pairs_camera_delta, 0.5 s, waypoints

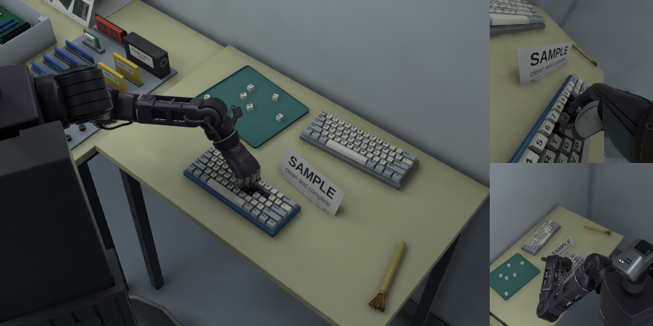R 7 43 1559, 2 64 76, 73 51 -45, 12, tips 13 22 104, 13 56 105, 5 37 55, -9 35 50, -18 35 44. Base. Camera 1260, -2 -64 -76

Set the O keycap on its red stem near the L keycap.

position x=+1 y=-36 z=+4 rotation rx=+0.0 ry=-3.9 rz=-4.6 grip=-1 thumb thumb_x=+0 thumb_y=+1 thumb_z=+0 index index_x=-1 index_y=+1 index_z=+0 middle middle_x=+0 middle_y=-1 middle_z=+4 ring ring_x=+0 ring_y=-1 ring_z=+3 little little_x=+0 little_y=-1 little_z=+1 | base forward=+0 left=+0 turn_left=+0.0
